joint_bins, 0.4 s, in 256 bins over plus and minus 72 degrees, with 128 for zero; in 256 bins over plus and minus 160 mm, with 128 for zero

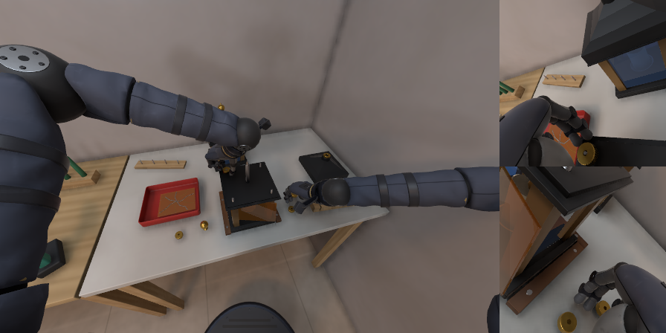R joints 95 52 -124 120 37 -41 69, 480 -165 41, 0 0 -100, 89 46 0, 37, tips 14 21 124, 24 73 125, 7 72 125, -10 40 66, -21 40 60. L joints 115 13 -120 102 82 -88 134, 532 78 180, 1 0 -100, -66 -75 0, 31, tips 15 -24 125, 24 -70 126, 6 -70 125, -10 -40 66, -21 -40 60. Torso joints 695. Base. Head 0 45. Camera 131 -2 590, 71 0 -70, 0 -100 0

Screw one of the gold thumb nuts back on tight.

128 128 128 128 128 128 128 98 128 128 128 128 128 128 128 128 128 128 128 128 128 128 128 118 115 132 90 163 100 176 55 128 123 128 128 133 128 128 132 128 128 128 128 128 128 128 128 128 128 128 128 128
